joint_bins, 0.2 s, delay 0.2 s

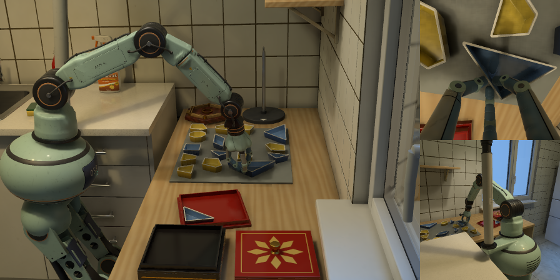R joints -4 53 79 11 34 7, 607 77 35, 12 13 -98, 97 -21 9, 10, tips 0 -12 147, 12 6 147, -12 6 147. Torso joints 294. Base. Camera 698 -1670 876, -11 92 -38, 99 10 -4

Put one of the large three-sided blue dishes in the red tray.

128 128 128 128 128 128 4 128 128 128 130 129 128 130 126 128 128 128 128 128
